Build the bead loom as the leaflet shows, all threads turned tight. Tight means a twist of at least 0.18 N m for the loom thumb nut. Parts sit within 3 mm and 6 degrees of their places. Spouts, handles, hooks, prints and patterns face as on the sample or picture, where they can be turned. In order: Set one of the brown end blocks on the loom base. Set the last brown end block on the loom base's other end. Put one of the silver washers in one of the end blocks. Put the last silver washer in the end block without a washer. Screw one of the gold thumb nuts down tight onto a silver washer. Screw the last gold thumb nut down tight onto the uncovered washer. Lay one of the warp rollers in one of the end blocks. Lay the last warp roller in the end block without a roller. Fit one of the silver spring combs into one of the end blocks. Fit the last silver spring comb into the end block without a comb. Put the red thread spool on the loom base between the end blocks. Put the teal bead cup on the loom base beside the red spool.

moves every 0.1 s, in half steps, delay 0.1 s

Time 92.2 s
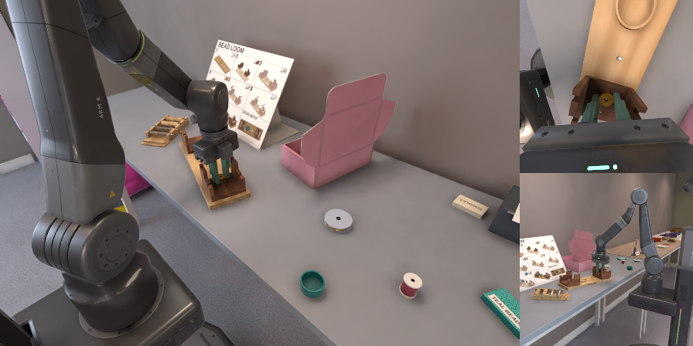C536 R470620409500600500576500565026e436488363

R499500502503614500500
R500500503503616500500
R500500503501616498500
R502500501501614498500
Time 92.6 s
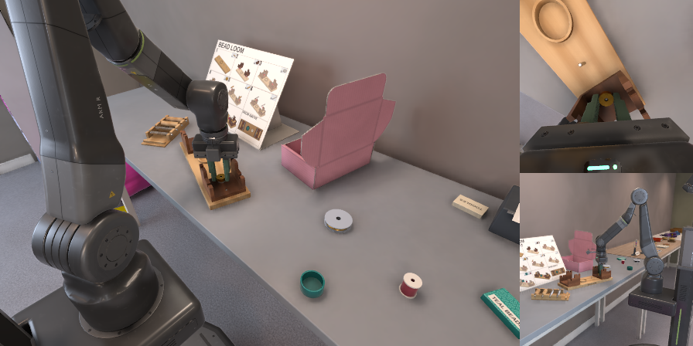C536 R470620409500600500599500483026e436488363

R502500501501614498500
R502500501501614498500
R502504501501614498500
R502506501501614498500
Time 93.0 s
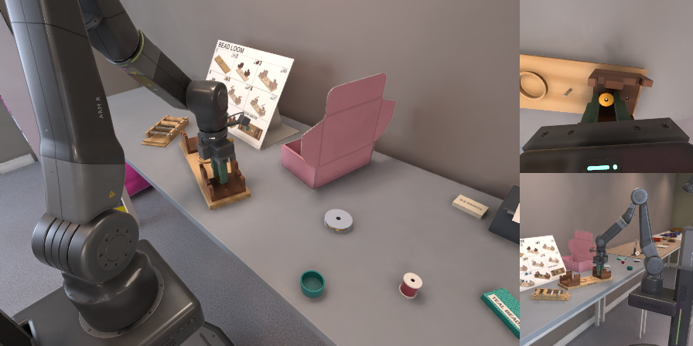C536 R470620409500600500551500414026e436488363

R503508500500614500500
R503510500500614500500
R503512500500614500500
R503516500500608500500
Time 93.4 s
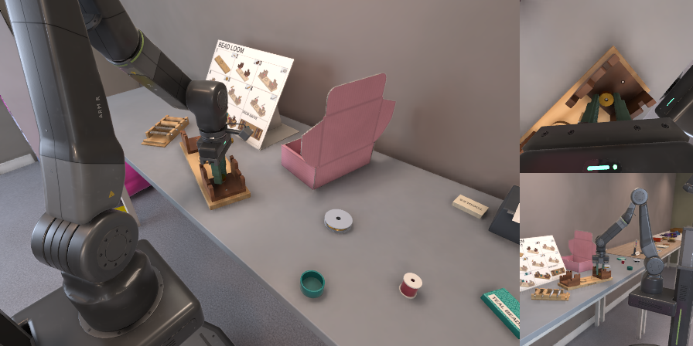C536 R470620409500600500467500406026e436488363

R503516500500586500500
R501516498500566500500
R501516498500554500500
R501516498500550500500
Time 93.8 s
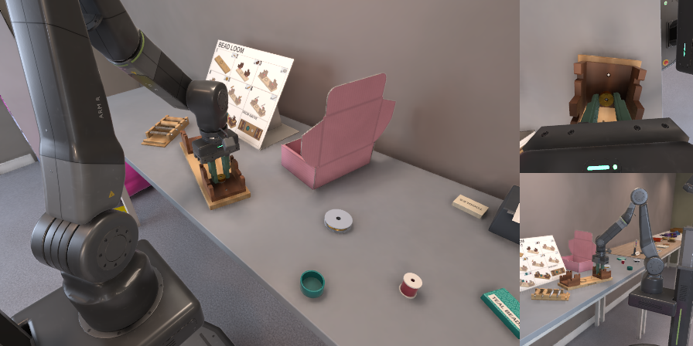C536 R470620409500600500416500446026e436489364

R501514498500552500500
R501514498500552500500
R501512498500550500500
R501512498500546500500
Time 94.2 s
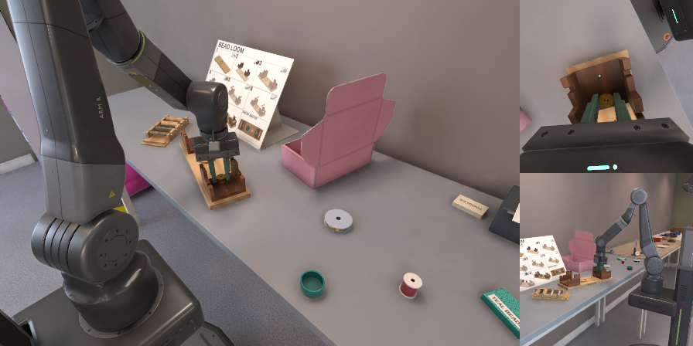C536 R470621409500600500401500486026e436489364

R501510498500528500500
R501510498500510500500
hold
hold
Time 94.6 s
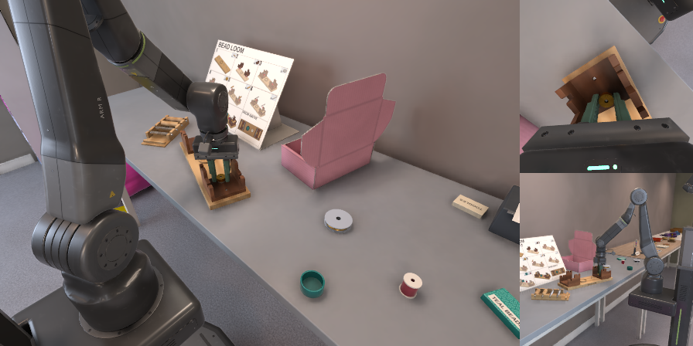C536 R470621409500600501400500502026e436489364

R501504498500502500510
R501500498500502500508
hold
hold
hold
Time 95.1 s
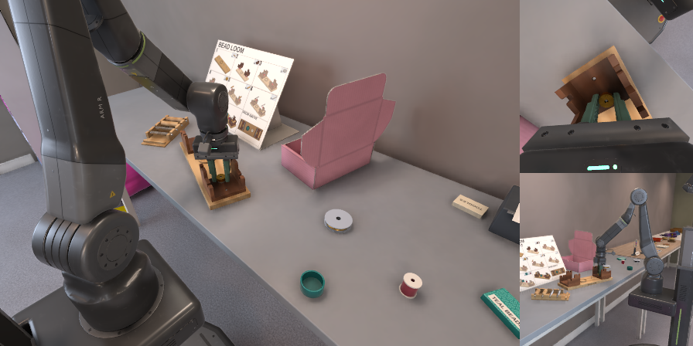C536 R470621409500600501400500503026e436489364

hold
hold
hold
R498480499500500500504
R498460499
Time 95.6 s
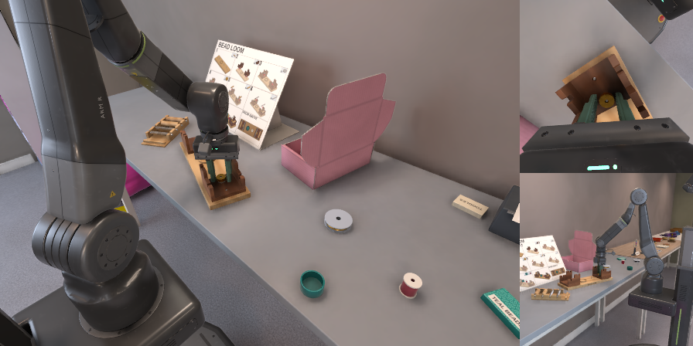C536 R470620409500600500400500503034e436489364

R500440497
R502430501500496500500
R500436514500480500500
R500450532498462499500
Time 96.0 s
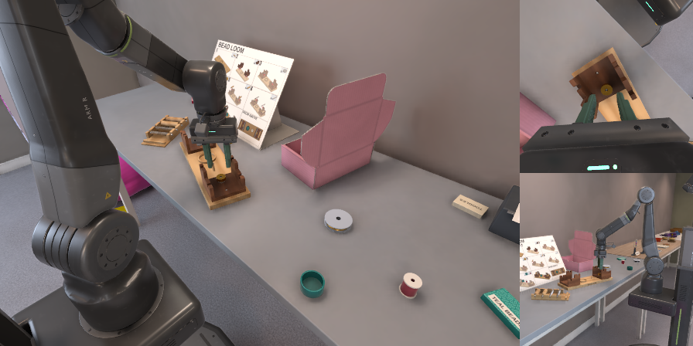C536 R470606410500600501400500497038e432486352

R499472556498442499500
R500490576500428500500
R501502582500418500500
R499508578500414500500
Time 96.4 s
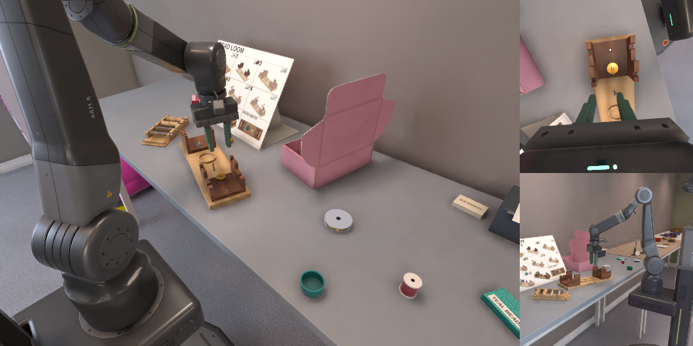C536 R470602425501600500415500447038e433488361

R498512575500412500500
R501514572500412500500
R499514570500412500500
R499514570502414501500
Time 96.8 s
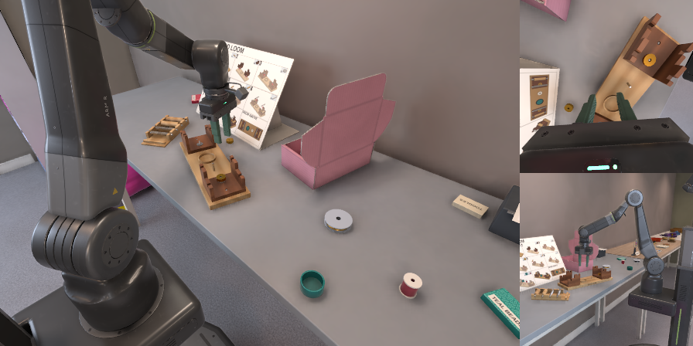C536 R470605440500600500459500409038e435491371

R501514572502414501500
R501516574500412500500
R499522580500412500500
R498528582500418500500
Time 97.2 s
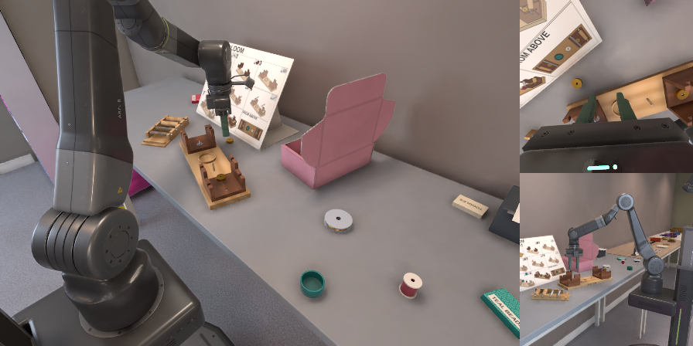C536 R470609459500600500532500405038e437500389

R498534575501436498500
R500540562503456500500
R501540540502478501500
R500534517
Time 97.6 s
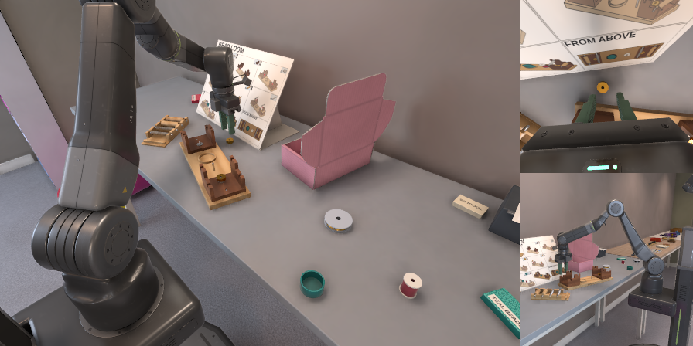C536 R470617472500600500562500422038e438507399

R499518504
hold
hold
hold
hold
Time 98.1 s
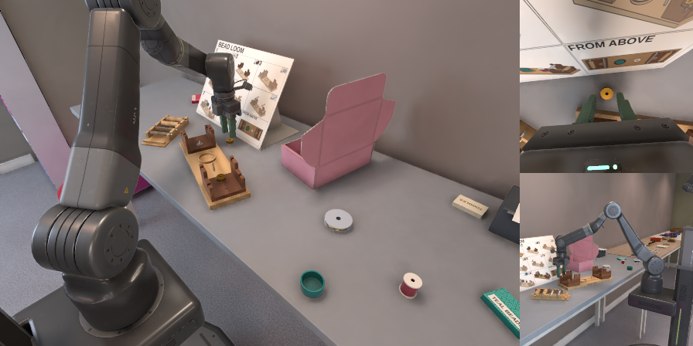C536 R470620474500600500563500422038e439510403

hold
R501498496
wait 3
R500512497
R499528494
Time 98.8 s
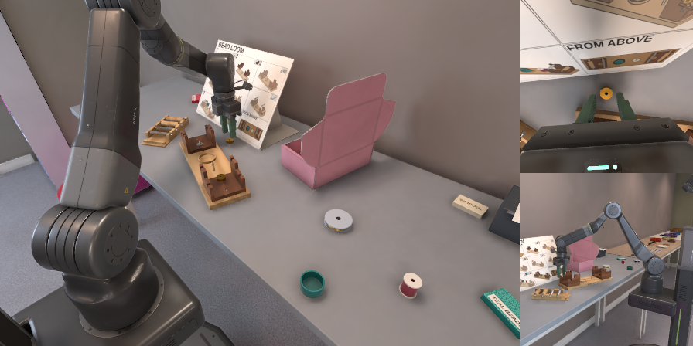C536 R470621474500600500563500422038e439510403

R499534494
R500528497
R501516498
hold
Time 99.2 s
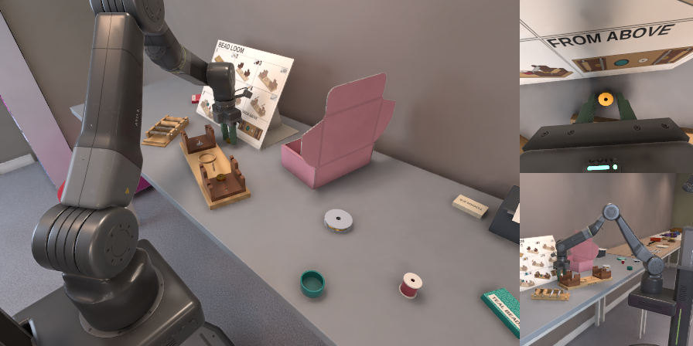C536 R470628473500600500563500422038e440513406

hold
hold
R498498499500500500479
hold
R500498497
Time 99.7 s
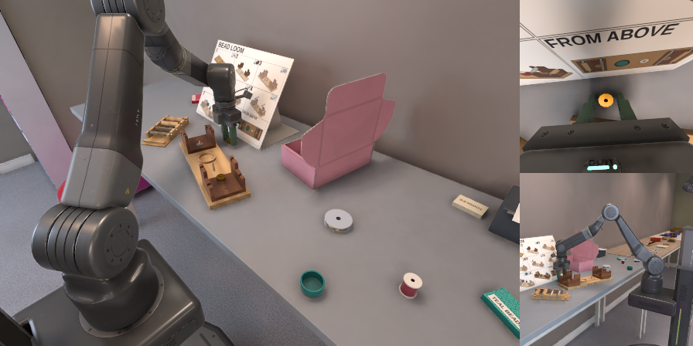C536 R470628474500600500563500422038e440513406

hold
hold
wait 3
R500478497
R500460497501496498500
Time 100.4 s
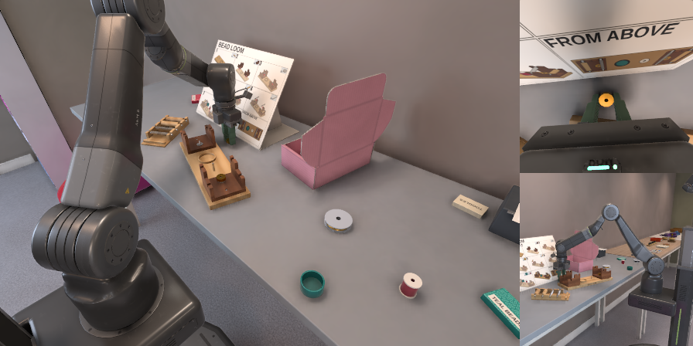C536 R470628473500600500563500422026e439512405

R500452497501474498500
R498454496500448500500
R496454495499428502500
R492452494500416500500
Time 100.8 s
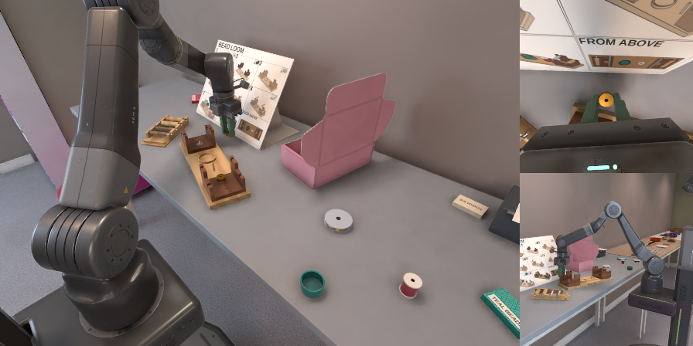C536 R469619473500600500577500436026e439509402

R489454492500412500500
R487458491500410500500
R487462491500410500500
R484466488500410500500
